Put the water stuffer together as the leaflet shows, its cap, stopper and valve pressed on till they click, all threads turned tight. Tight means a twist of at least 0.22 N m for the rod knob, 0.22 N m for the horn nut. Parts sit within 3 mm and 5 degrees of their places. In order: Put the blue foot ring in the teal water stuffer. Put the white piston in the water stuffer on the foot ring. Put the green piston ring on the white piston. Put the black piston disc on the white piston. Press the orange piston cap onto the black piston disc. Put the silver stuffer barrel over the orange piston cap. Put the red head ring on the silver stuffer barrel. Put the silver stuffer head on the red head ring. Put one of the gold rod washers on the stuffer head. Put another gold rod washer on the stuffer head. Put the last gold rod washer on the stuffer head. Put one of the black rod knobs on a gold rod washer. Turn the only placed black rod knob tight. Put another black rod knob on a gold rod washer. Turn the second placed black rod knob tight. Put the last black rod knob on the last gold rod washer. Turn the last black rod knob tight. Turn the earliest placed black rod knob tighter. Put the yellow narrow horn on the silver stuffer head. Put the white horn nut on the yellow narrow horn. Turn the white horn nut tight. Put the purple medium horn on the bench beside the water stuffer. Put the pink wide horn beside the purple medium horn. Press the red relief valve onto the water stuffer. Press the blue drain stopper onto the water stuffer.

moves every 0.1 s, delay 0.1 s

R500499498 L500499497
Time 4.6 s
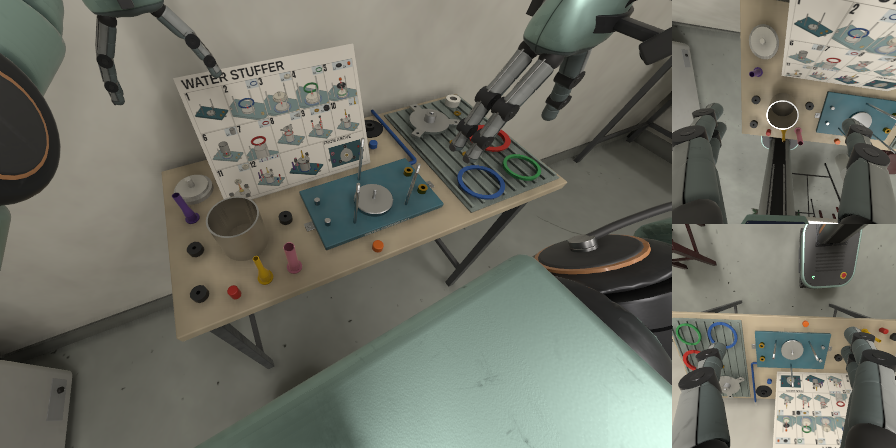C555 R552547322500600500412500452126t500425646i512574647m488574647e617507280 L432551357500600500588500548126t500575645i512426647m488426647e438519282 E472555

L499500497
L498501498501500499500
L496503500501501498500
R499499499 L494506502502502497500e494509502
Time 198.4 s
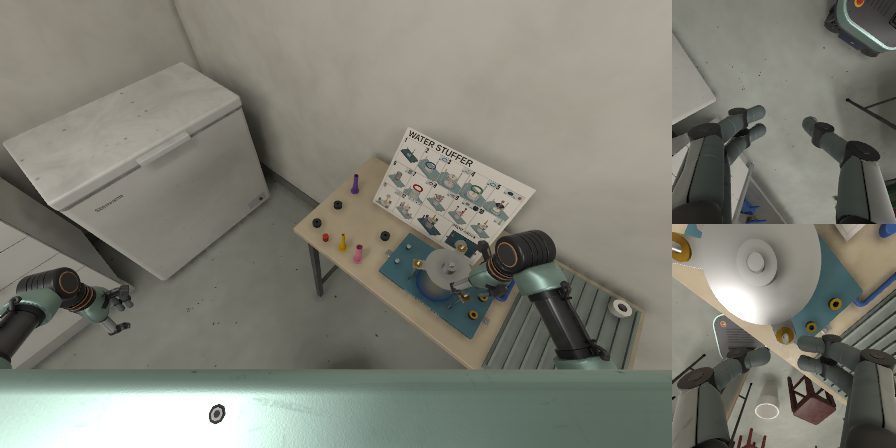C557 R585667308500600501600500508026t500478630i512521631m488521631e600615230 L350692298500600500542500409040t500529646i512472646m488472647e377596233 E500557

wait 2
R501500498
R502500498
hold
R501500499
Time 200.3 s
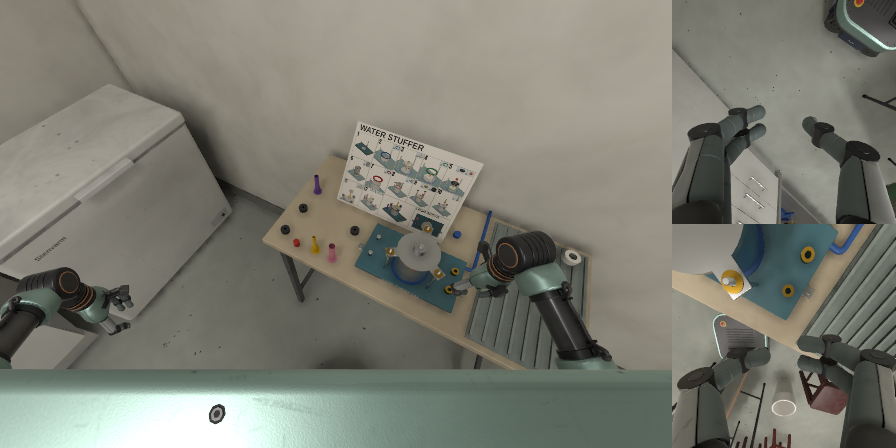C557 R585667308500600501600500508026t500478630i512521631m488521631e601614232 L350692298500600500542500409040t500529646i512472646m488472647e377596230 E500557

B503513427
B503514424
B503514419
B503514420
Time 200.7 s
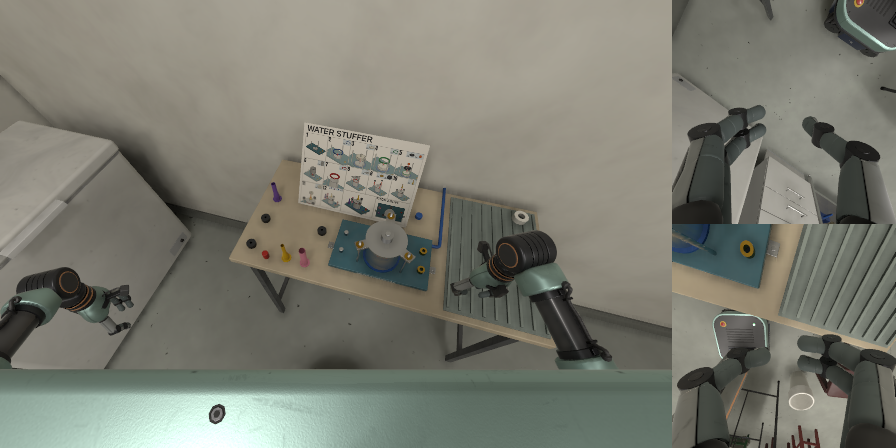C557 R586667308500600501600500508026t500478630i512521631m488521631e600614229 L350692298500600500542500409040t500529646i512472646m488472647e377596233 E500557

B503514420
B503515418
B503515418
B503514421
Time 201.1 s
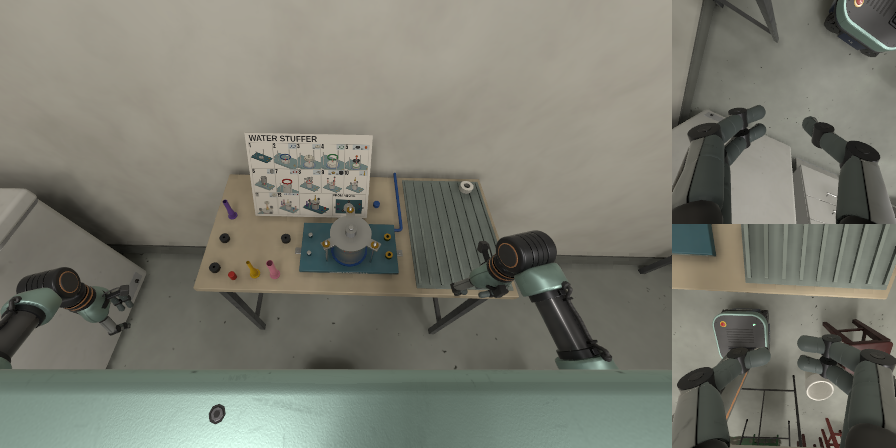C557 R585667308500600501600500508026t500478630i512521631m488521631e600614229 L350692298500600500542500409040t500529646i512472646m488472647e377596233 E500557

B503513422
B503513424
B502512431
B502512435
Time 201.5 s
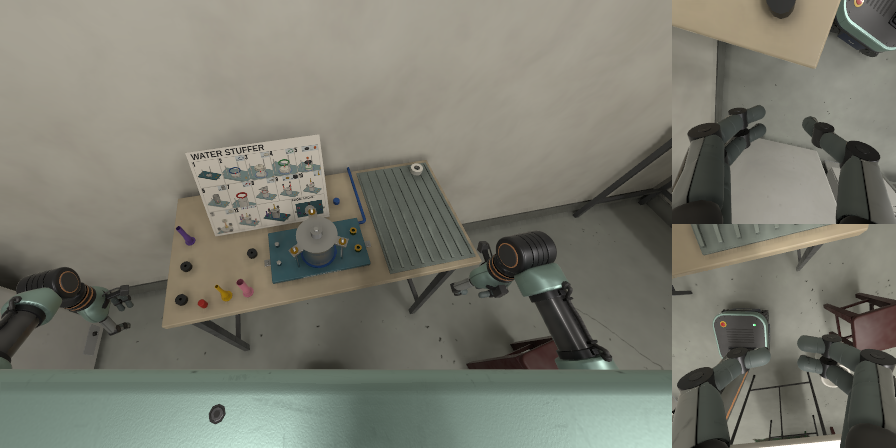C557 R586667308500600501600500508026t500478630i512521631m488521631e601614232 L350692298500600500542500409040t500529646i512472646m488472647e377596229 E500557

B502510443
B502509447
B501508454
B501507462
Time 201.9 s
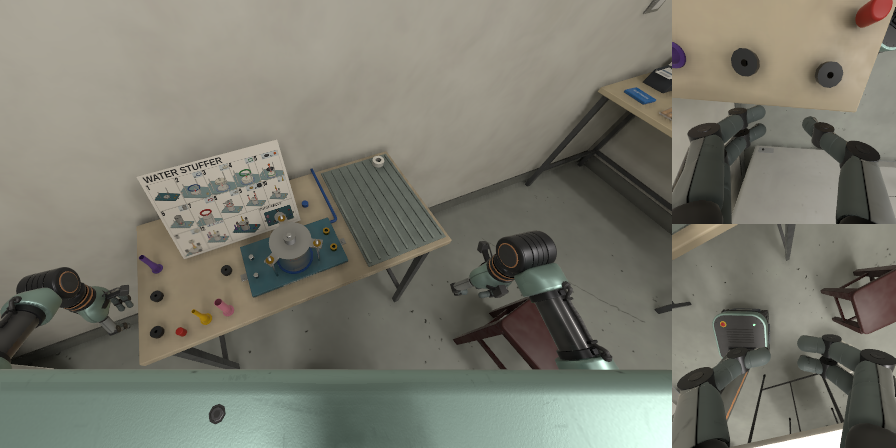C557 R586667308500600501600500508026t500478630i512521631m488521631e601614231 L351692298500600500542500409040t500529646i512472646m488472647e377596231 E500557

B501506469
B501504478
B500502487
B500501494
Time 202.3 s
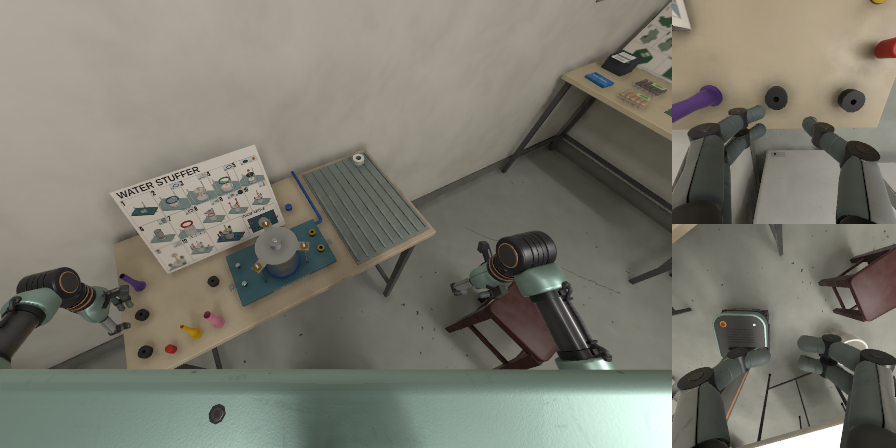C557 R586667308500600501600500508026t500478630i512521631m488521631e601614229 L351692298500600500542500409040t500529646i512472646m488472647e377596232 E500557

hold
hold
hold
hold
L501505504500501500500
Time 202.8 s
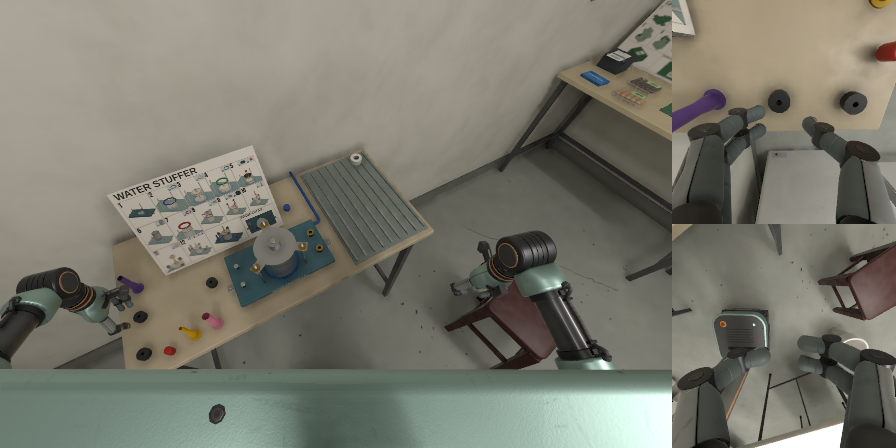C557 R585667308500600501600500508026t500478630i512521631m488521631e600614229 L350692298500600500542500409040t500529646i512472646m488472647e377596233 E500557

L502510507
L503509505
L502505501
L501502499
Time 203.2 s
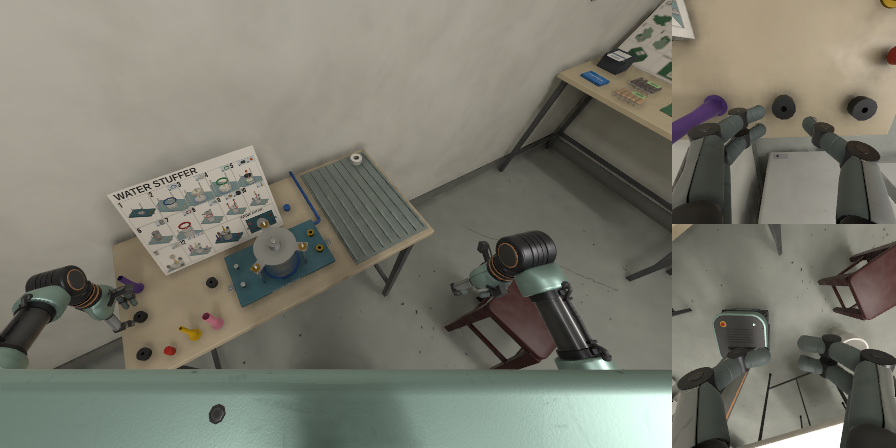C557 R585667308500600501600500508026t500478630i512521631m488521631e600614229 L351695300500600500541500409040t500529646i512472646m488472647e380600236 E500557

hold
hold
hold
hold
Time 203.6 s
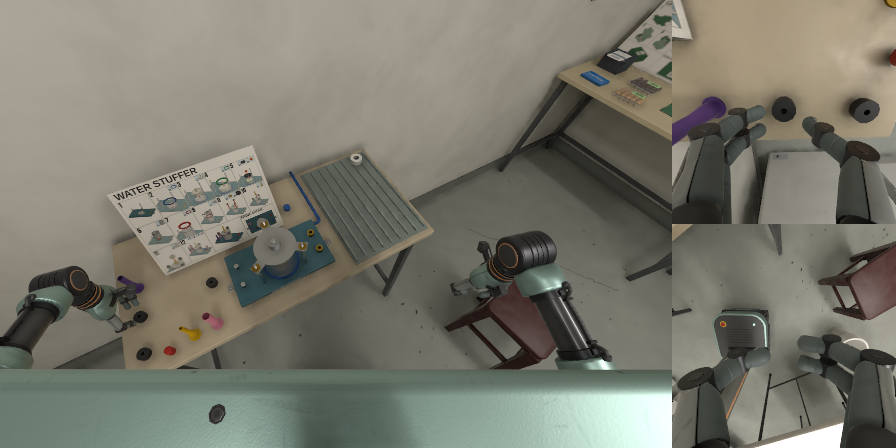C557 R585667308500600501600500508026t500478630i512521631m488521631e600614229 L351696300500600500541500409040t500529646i512472646m488472647e380600236 E500557

hold
hold
L501499500
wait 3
L501508499
L502518499500501501500
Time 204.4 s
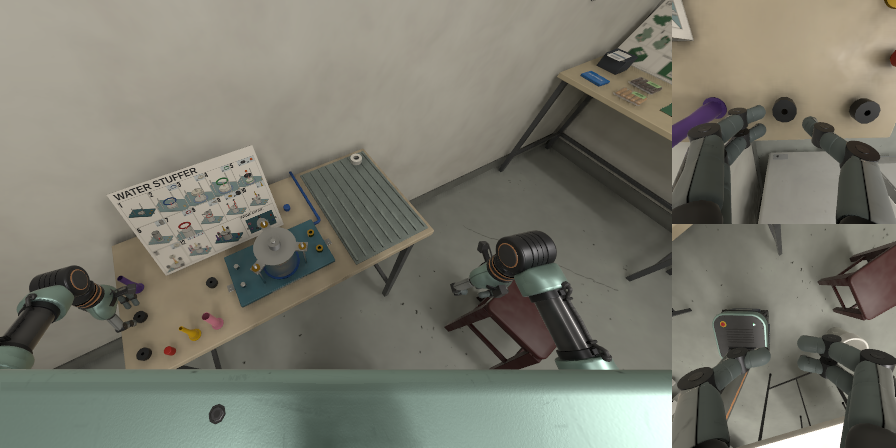C557 R585667308500600501600500508026t500478630i512521631m488521631e600614229 L351696301500600500541500409040t500529646i512472646m488472647e381601236 E500557

L502519500
L501516500
L500510499
L501505499
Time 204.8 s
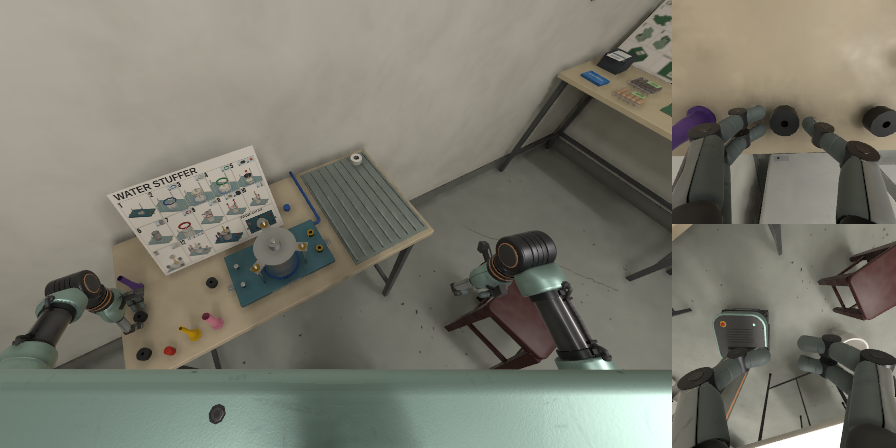C557 R585667308500600501600500508026t500478630i512521631m488521631e600614229 L352704301500600500540500408040t500529646i512472646m488472647e385605240 E500557

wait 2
L500499499
hold
Lt500496500i500504500m500505500
Lt500495500m500506500
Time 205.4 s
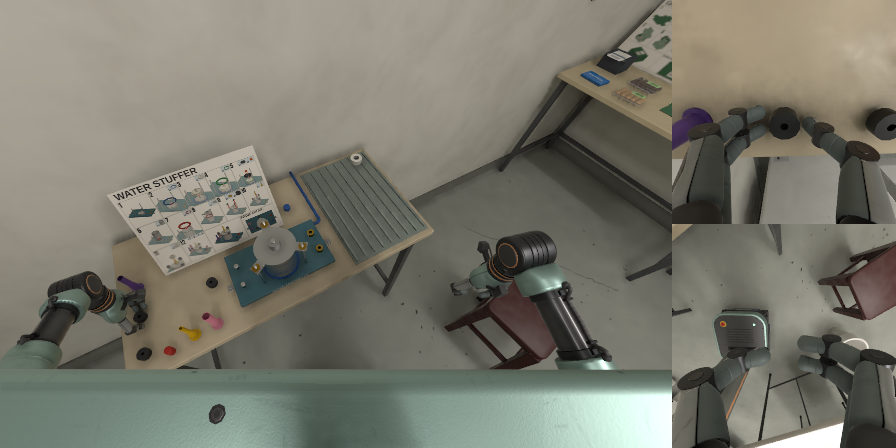C557 R585667308500600501600500508026t500478630i512521631m488521631e600614229 L351705301499600500540500408040t500529646i512472646m488472647e386606241 E500557

Lt500495500i500505500m500506500
Lt500495500i500504500m500506500
Lt500495500i500504500m500506500
Lt500498500i500504500m500501499
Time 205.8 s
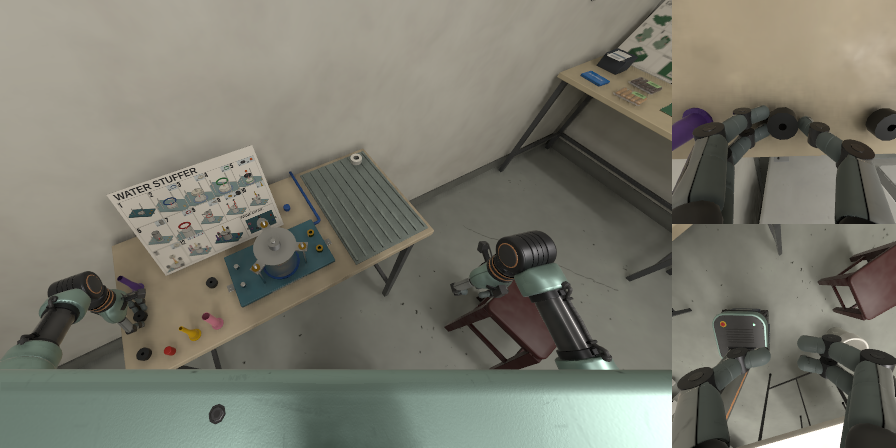C557 R585667308500600501600500508026t500478630i512521631m488521631e600614229 L351705301499600500540500408029t500524646i512477646m488478647e386606241 E500557

Lt500501500i500504500
Lt500495499i500502500m500505499
Lt500488496i500505498m500510497
Lt500486495i500507497m500511497
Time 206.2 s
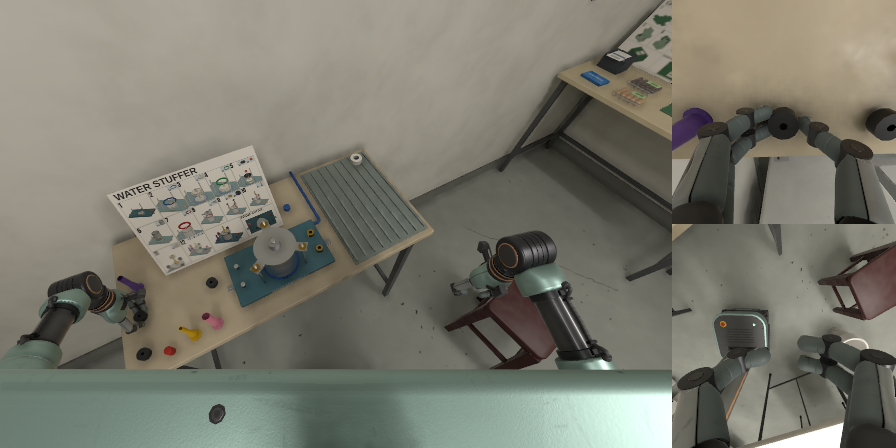C557 R585667308500600501600500508026t500478630i512521631m488521631e600614229 L351705301499600500540500408027t500524646i512479647m488480647e386606241 E500557

hold
Li500508498
L502497500500499500500m500511497
L510488501500497500500
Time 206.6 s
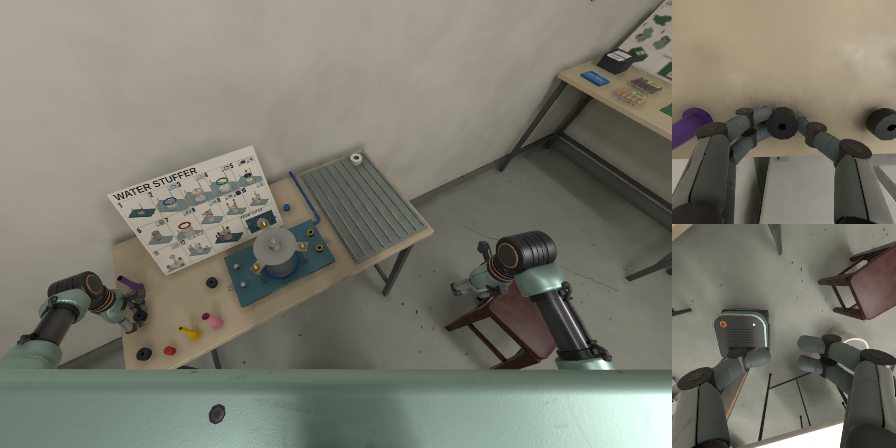C557 R585667308500600501600500508026t500478630i512521631m488521631e600614229 L351705301499600500540500408024t500521645i512479646m488480647e386606241 E500557

L520479503500494500500
L533475506500491500500
L543476509500488500500t500488496i500509497
L548476511500487499500
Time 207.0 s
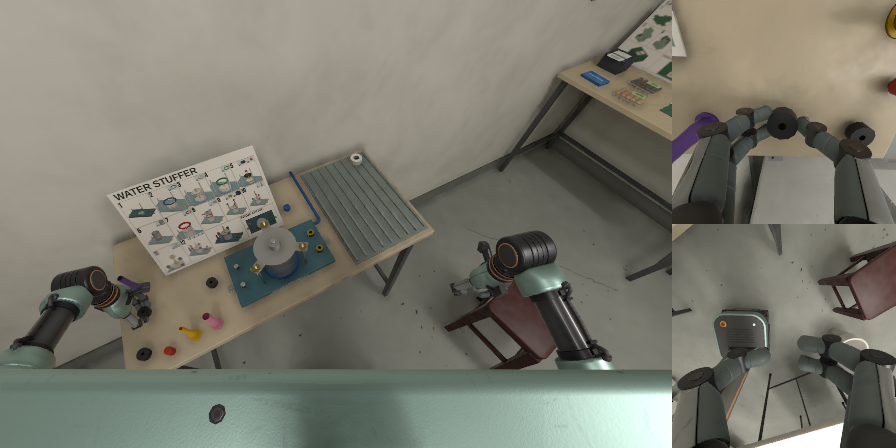C557 R586667308500600501600500508026t500478630i512521631m488521631e601614229 L360698303499600500548500412024t500521645i512479646m488480647e384604235 E500557

L548476511500487499500t500486495i500510497m500512496
L548476511500486499500t500485495i500511497m500513496
L546477510500487500500i500512496
L548476510501487500500t500484494m500514495
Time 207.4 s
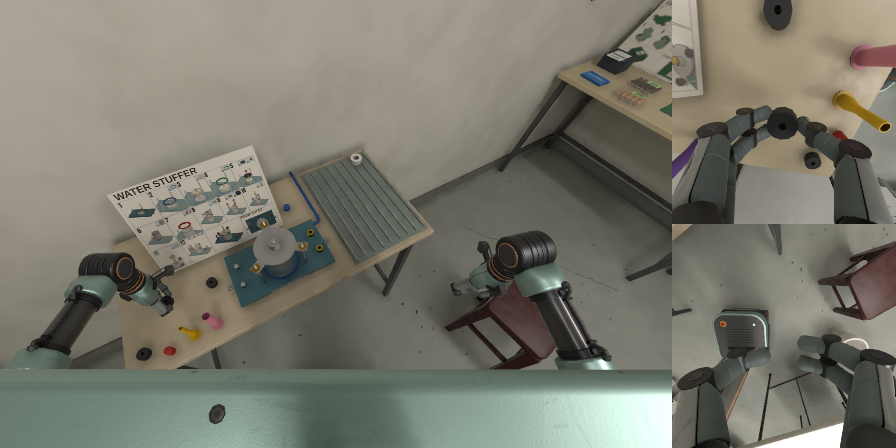C557 R585667308500600500600500508026t500478630i512521631m488521631e600614229 L380688308500600500564500423024t500521645i512479646m488481647e387606232 E500557

L547476510501487499500
L547476510500486499500
L547477511500486500500
L546477511500487500500
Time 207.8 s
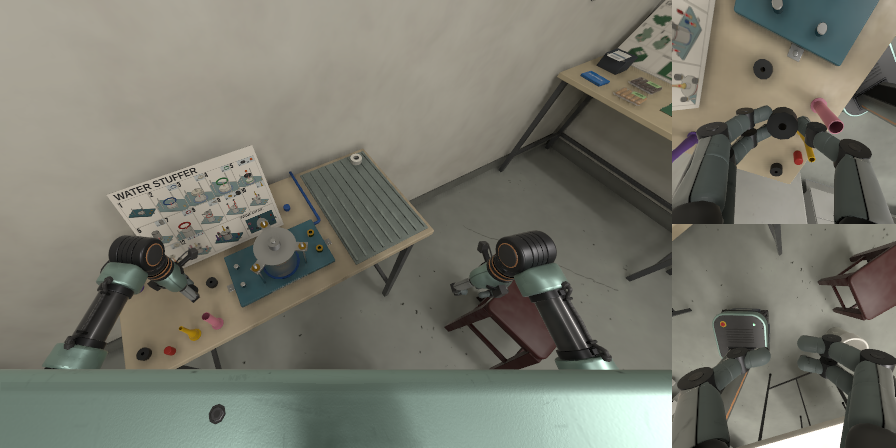C557 R585667308500600501600500508026t500478630i512521631m488521631e600614229 L401678313500600501578501438024t500521645i512479646m488481647e396614233 E500557

L547476510500487499500
L546477509499487499500
L546477510499487500500
L540480509500489500500
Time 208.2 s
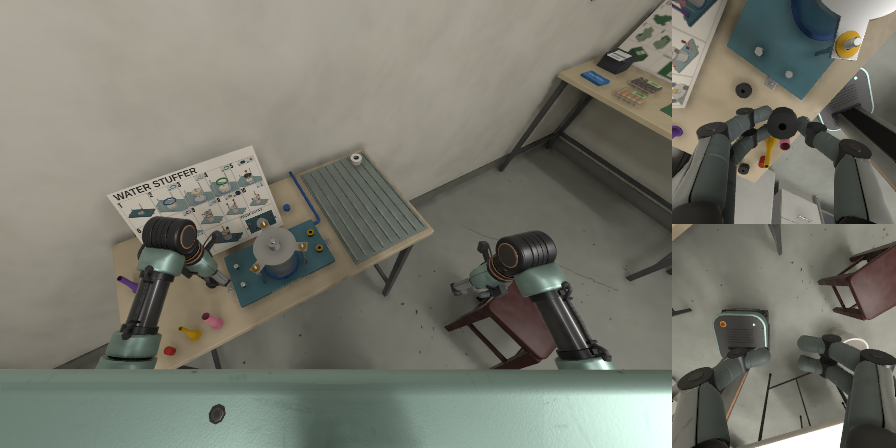C557 R585667308500600501600500508026t500478630i512521631m488521631e600614229 L421668317500600500589500455024t500521645i512479646m488481647e415623239 E500557

L536482508500490500500
L528486505500492500500
L522491504500494500500
L512501502500496500500
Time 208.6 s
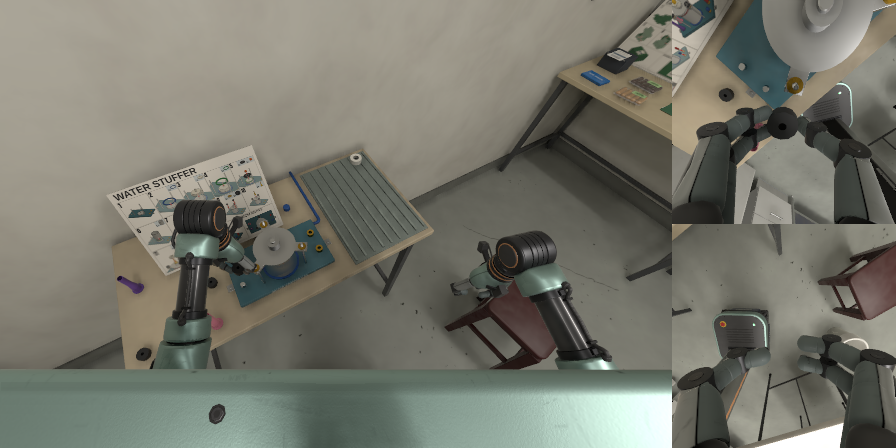C557 R585668307500600501600500508026t500478630i512521631m488521631e600614229 L436660321500600500595500469024t500521645i512479646m488481647e435626245 E500557

L503508500
L499509499
L499506499
L499503499
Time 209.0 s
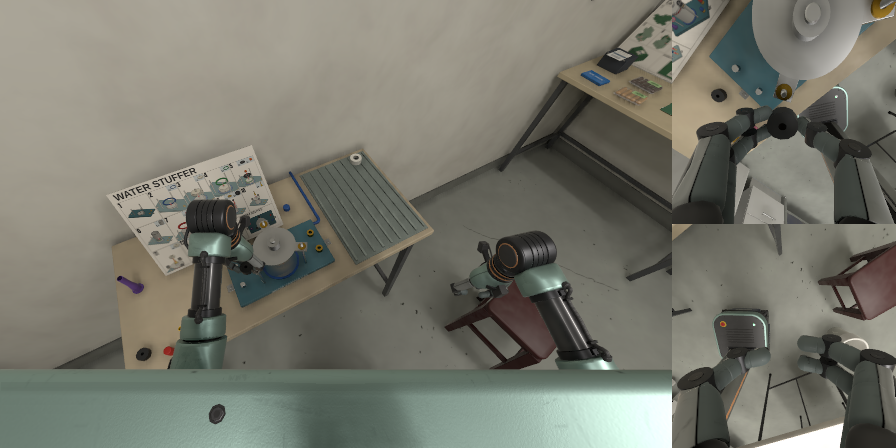C557 R585668307500600501600500508026t500478630i512521631m488521631e600614229 L440662322500600500596500472024t500521645i512479646m488481647e440626245 E500557

L499501499
L499501499
hold
hold
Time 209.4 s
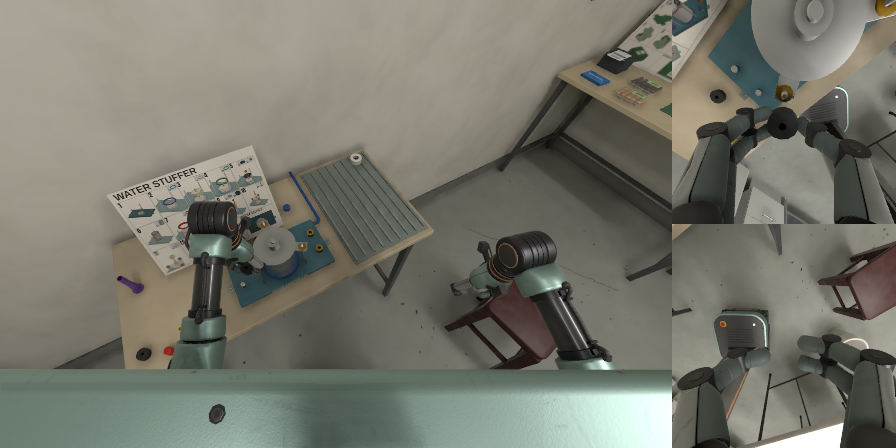C557 R585668307500600501600500508026t500478630i512521631m488521631e600614229 L440664322500600500596500472024t500521645i512479646m488481647e440626245 E500557

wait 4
L499500498
hold
hold
hold
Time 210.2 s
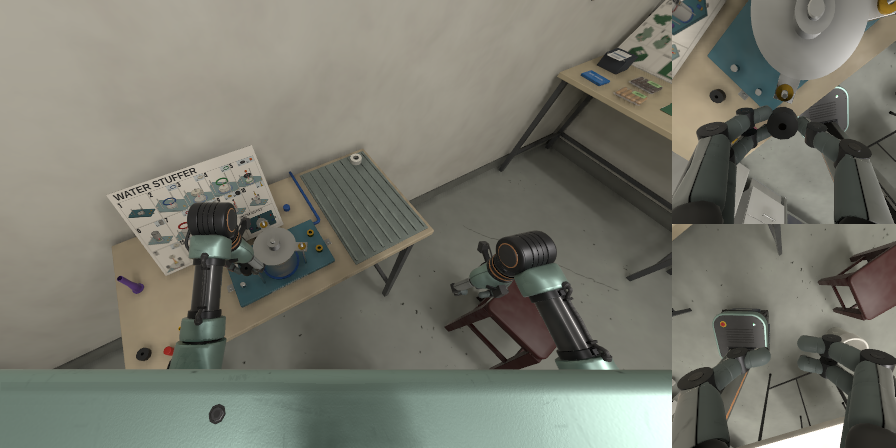C557 R585668308500600501600500508026t500478630i512521631m488521631e600614229 L440664322500600500596500472024t500521645i512479646m488481647e440626245 E500557

L500499501
L501500503
L501501504
L501501504
L501500505
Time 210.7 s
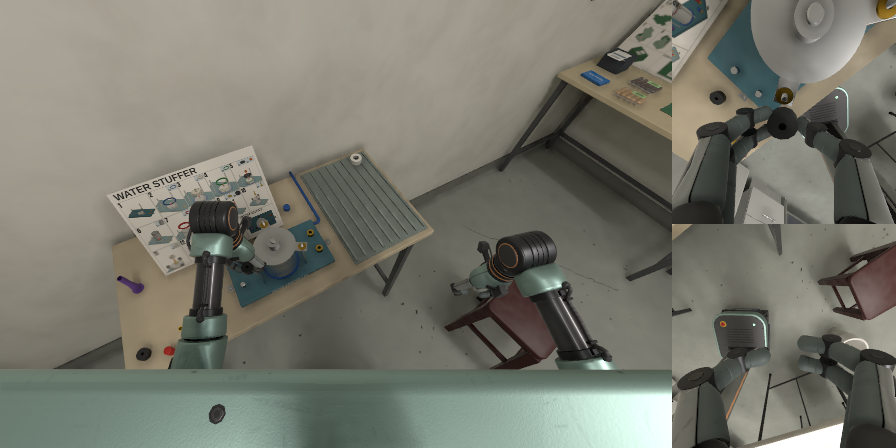C557 R585668308500600501600500508026t500478630i512521631m488521631e600614229 L440664323500600500596500472024t500521645i512479646m488481647e440626246 E500557

L501500505500500499500
L501501504
L501501504
L501501504
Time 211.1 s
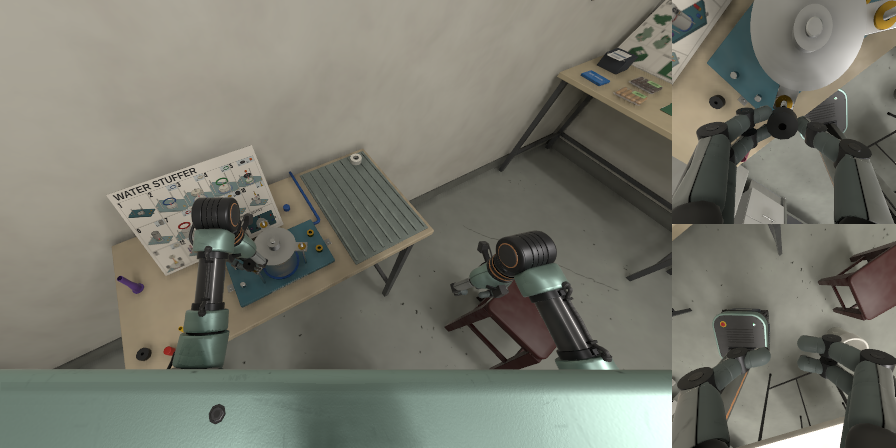C557 R585668307500600501600500508026t500478630i512521631m488521631e600614229 L441665326501600500596499472024t500521645i512479646m488481647e441626249 E500557

L501503503
L501504501
L500504500
L500505499
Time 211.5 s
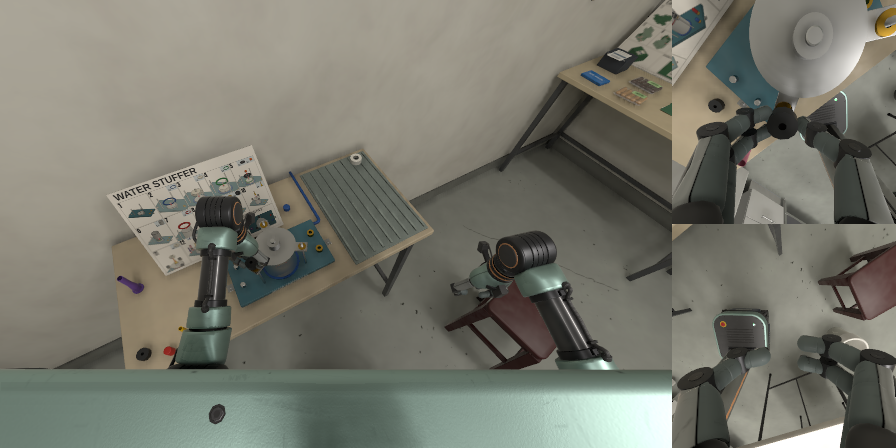C557 R585668307500600501600500508026t500478630i512521631m488521631e600614229 L441667327500600500596499472024t500521645i512479646m488481647e441625249 E500557

L500505499
L499505499
L499505499
L499504499
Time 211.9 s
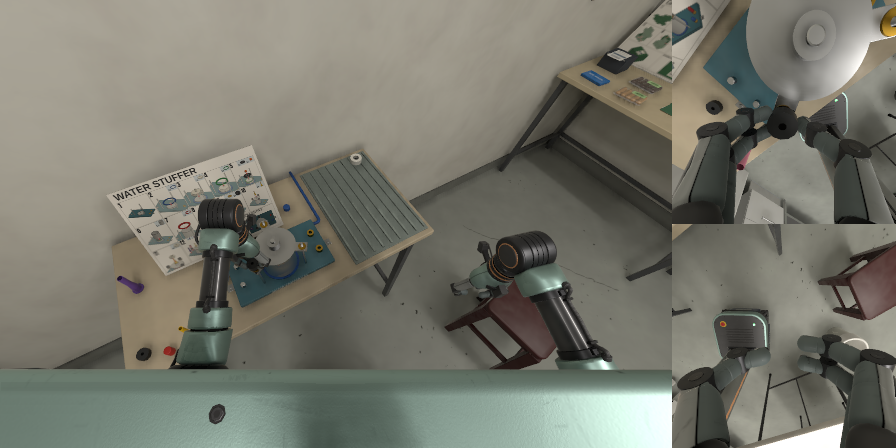C557 R585668307500600501600500508026t500478630i512521631m488521631e600614229 L441669327501600500596499472024t500521645i512479646m488481647e441625249 E500557

L499503498
L499502498i500512495m500512496
hold
L499501498
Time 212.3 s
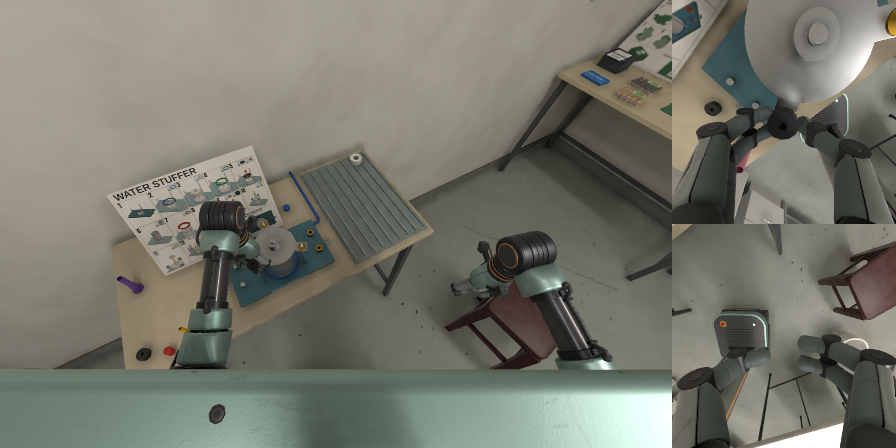C557 R585668307500600501600500508026t500478630i512521631m488521631e600614229 L441670328500600500596500472024t500521645i512480646m488481646e441626249 E500557

hold
L499501498500501500500
L499501498500510500500
L499501498500522500500t500485495i500511497m500511497
L498501498500537500500
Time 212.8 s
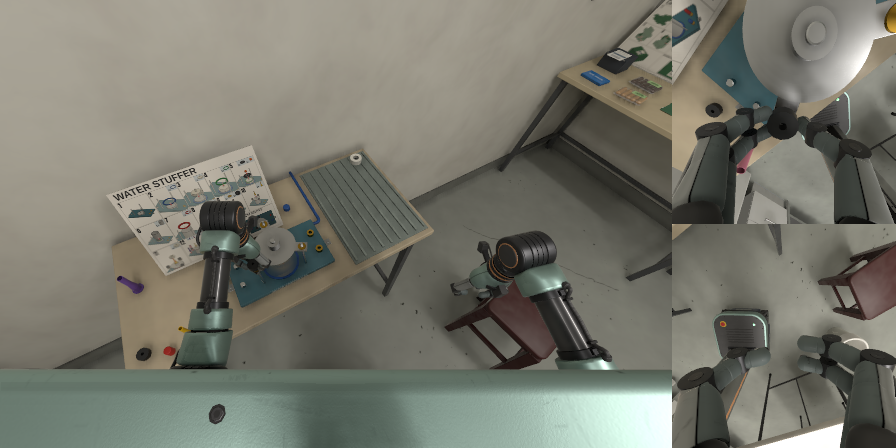C557 R585668307500600501600500508026t500478630i512521631m488521631e600614229 L441670327500600500594500467024t500521645i512480645m488481646e441626249 E500557

L498501498500549500500
L498501498500554500500
L498501498500555500500
L497501498500556500500
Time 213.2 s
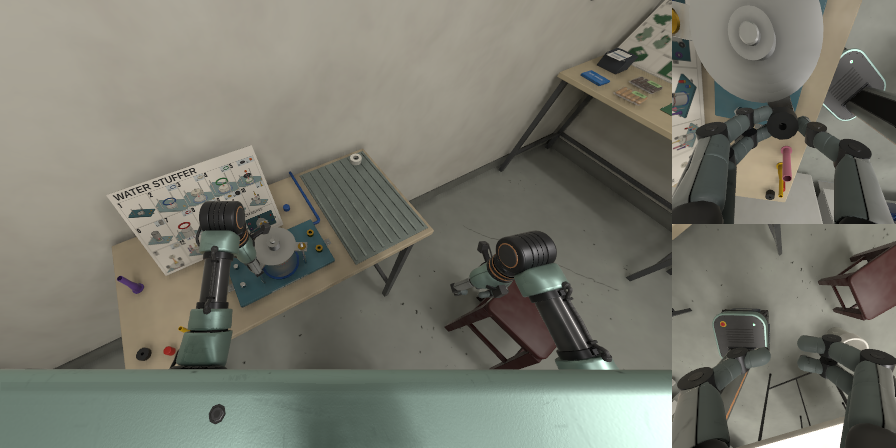C557 R585668308499600501600500508026t500478630i512521631m488521631e600614229 L441670327500600500554500416024t500521645i512479646m488481646e441626249 E500557

L497501498500556500500
L497501498500555500500
L497501499500555500500
L497501499500556500500
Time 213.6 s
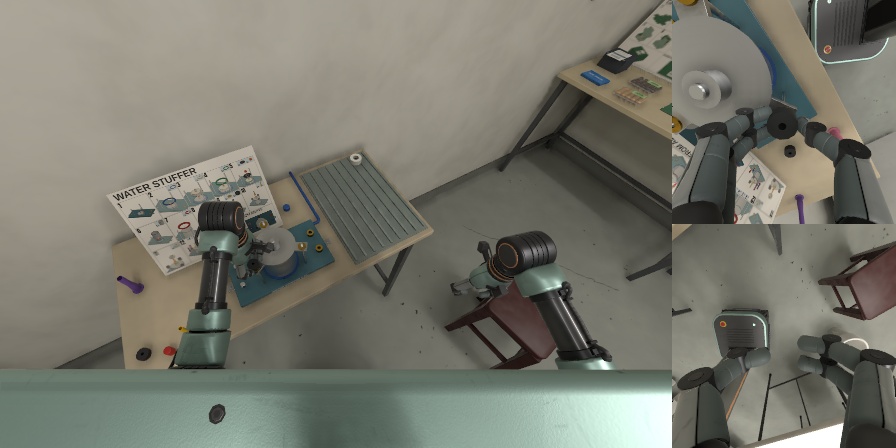C557 R585668308499600501600500508026t500478630i512521631m488521631e600614229 L441670327501600501466501406024t500521645i512479646m488481647e440626249 E500557

L498501499500557500500
L498501500500556501500
L498501500500555501500
L498501500500556500500
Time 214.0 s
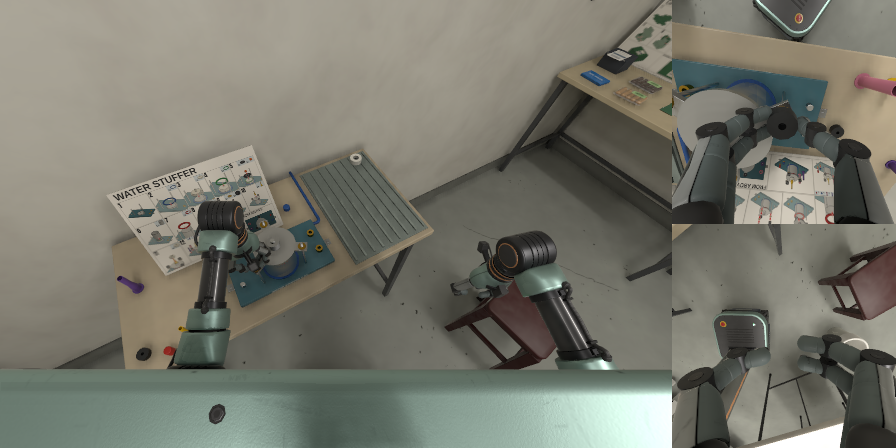C557 R585668308500600501600500508026t500478630i512521631m488521631e600614229 L441670328500600500412501453024t500521645i512479646m488481647e440626249 E500557

L498501500500556500500
L499501500500557500500
L499501500500556500500t500487495
L499501499500556500500
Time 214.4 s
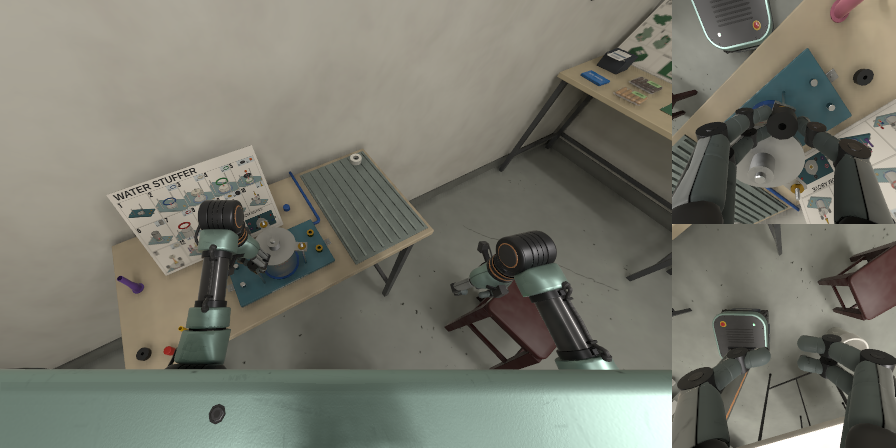C557 R585668308500600501600500508026t500478630i512521631m488521631e600614229 L441670328501600500406501534024t500521645i512479646m488481647e440625250 E500557

L499501499501556501500
L499501499501548501500
L499501499500536500500
L499501499500521500500
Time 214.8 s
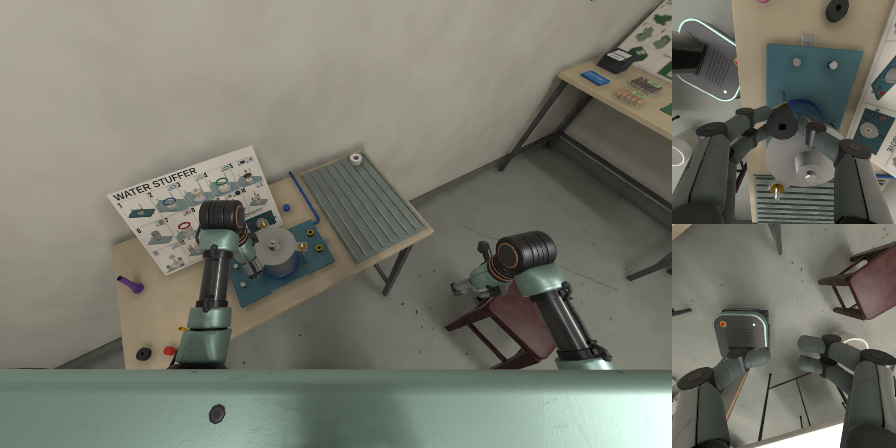C557 R585668308499600501600500508026t500478630i512521631m488521631e600614229 L441670328500600500457500590024t500521645i512479646m488481647e441625250 E500557

hold
hold
L499499499
hold
hold
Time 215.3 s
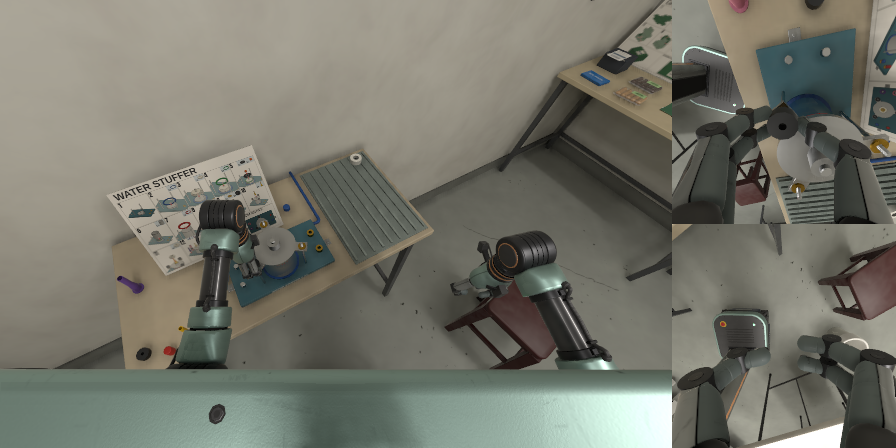C557 R585668308500600501600500508026t500478630i512521631m488521631e600614229 L441670328501600500474500596024t500521645i512479646m488481647e441625250 E500557

hold
L499500499500496500500t500488496i500510497m500510498
L499501499500490500500t500494498i500505499m500504499
L498501499500477500500t500501500i500499500m500499500
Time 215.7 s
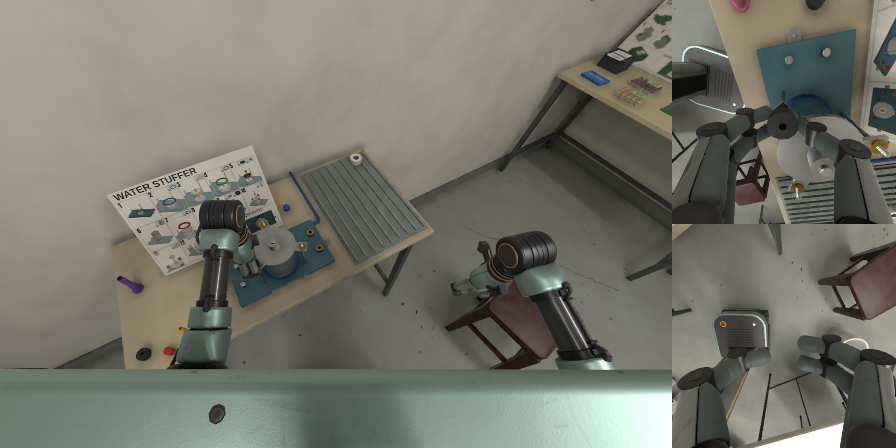C557 R585667308500600501600500508026t500478630i512521631m488521631e600614229 L441670328501600500470500595024t500521645i512479646m488481647e441625250 E500557

L498500499500463500500t500502500i500498500m500498500
L498500498500452500500t500503500i500497500m500498500
L498500498500447500500t500503500i500496500m500497500
L499499498500445500500i500498500
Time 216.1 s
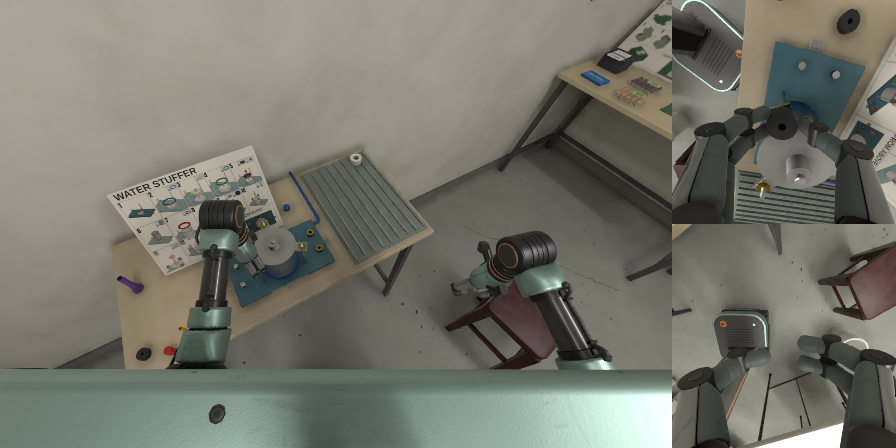C557 R585668307500600501600500508026t500478630i512521631m488521631e600614229 L441670328500600500429500570029t500524645i512477646m488478647e441625249 E500557

L499498498500445500500m500499499
L500498498499444500500t500501500m500498499
L500499499499445500500
L500499499500444500500t500501500i500499500
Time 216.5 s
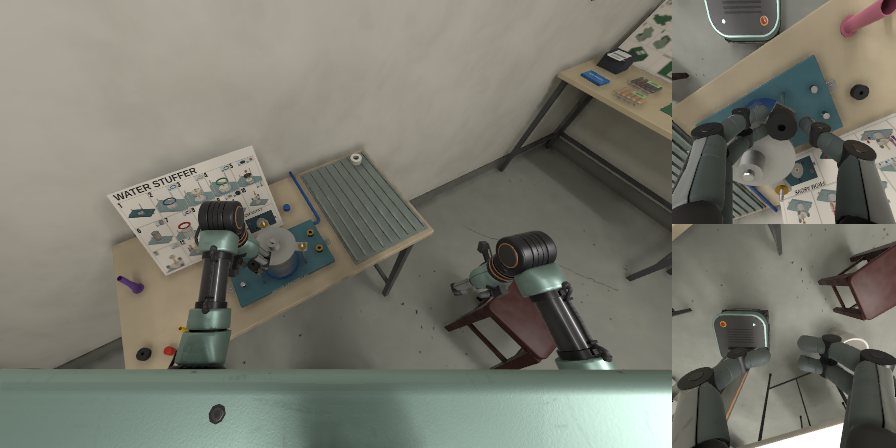C557 R585667308500600501600500508026t500478630i512521631m488521631e600614229 L441670327500600500400500496034t500526645i512475646m488476647e441626249 E500557

L500499499500445500500
L500500499500445500500
L500500499500446500500
L500499498500446500500
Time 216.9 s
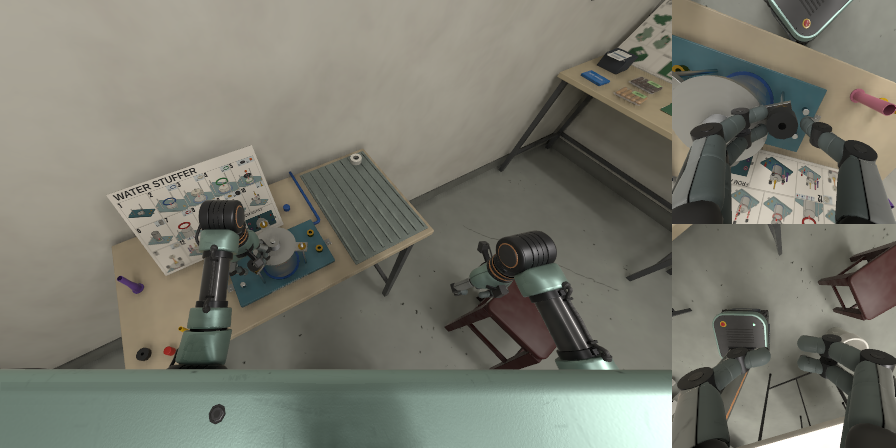C557 R585668307500600501600500508026t500478630i512521631m488521631e600614229 L441670327500600500436500423036t500527646i512474646m488474646e441625249 E500557

L500499498500445500500
L500499499500445500500
L500499500500445500500
L500499500500445500500
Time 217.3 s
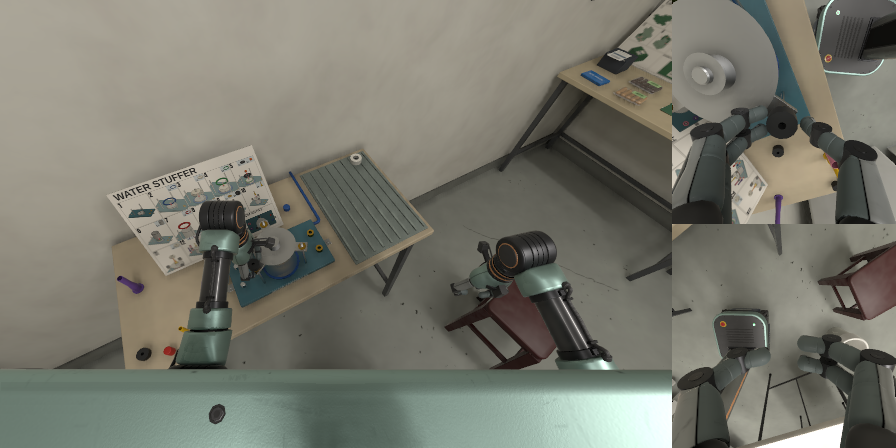C557 R585668307500600501600500508026t500478630i512521631m488521631e600614229 L441670327500600499514499401036t500527646i512474646m488474646e441626249 E500557

L500500499500445500500
L500500499500444500500
L500499499500446500500
L500499500500445500500
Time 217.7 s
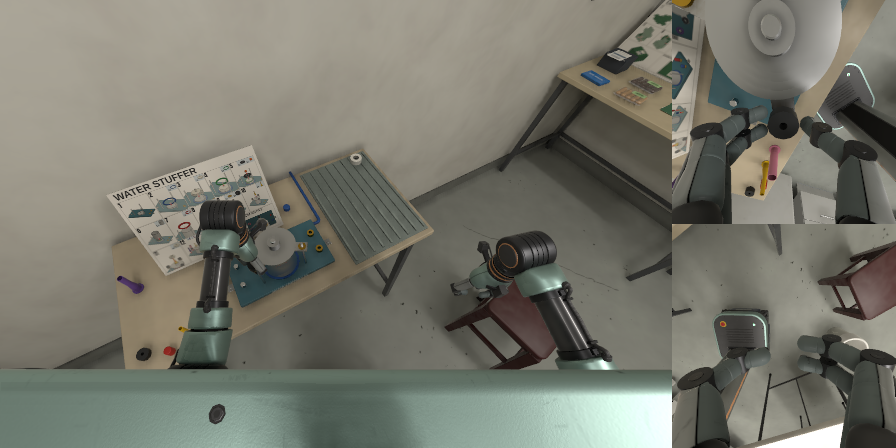C557 R585668307500600501600500508026t500478630i512521631m488521631e600614229 L441670327500600499582499443036t500527646i512474646m488474646e441625249 E500557

L499499500500445500500
L499499499500445500500
L499499499500444500500
L499500499500445500500
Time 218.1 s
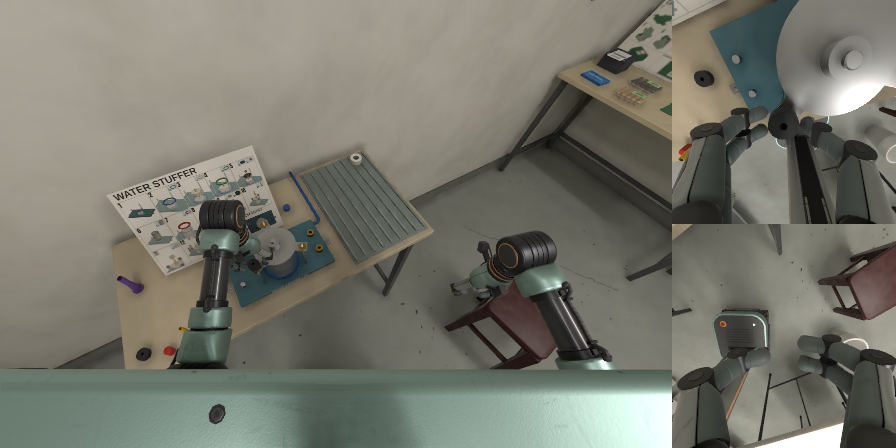C557 R585668307500600501600500508026t500478630i512521631m488521631e600614229 L441670328501600500597499523036t500527646i512474646m488474646e441625249 E500557

L499500500500446500500
L499499499500446500500
L499499499500452500500
L499499499500470500500
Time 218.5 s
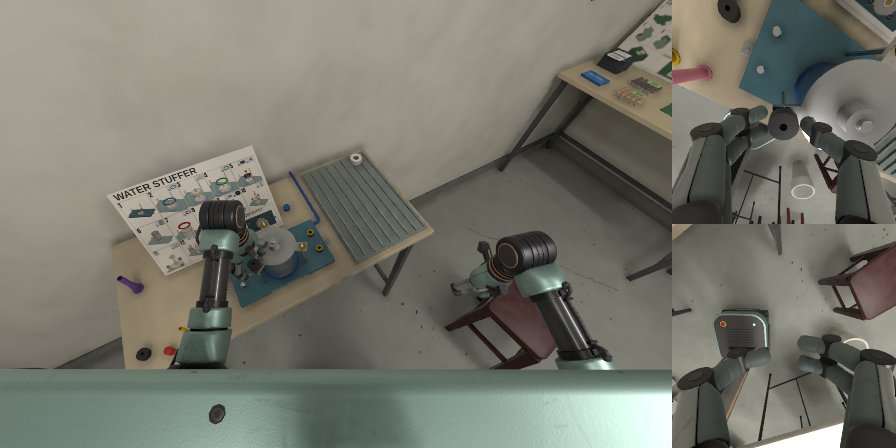C557 R585668307500600501600500508026t500478630i512521631m488521631e600614229 L441670328501600500550499587036t500527646i512474646m488474646e441625249 E500557

L499499499500488500500
hold
hold
L500500499500503500500t500496500i500503500m500504500
